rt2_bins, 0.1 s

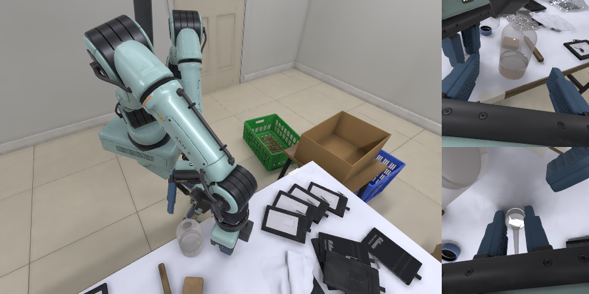R 274 -458 17, 0 0 -100, 20 98 0, 26. L 170 -417 68, 23 -93 -29, -97 -24 0, 94. Camera 302 -672 535, -16 71 -68, 97 23 0

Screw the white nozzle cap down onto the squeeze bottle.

0 128 128 134 128 128 128 255 128 128 128 128 128 128 0
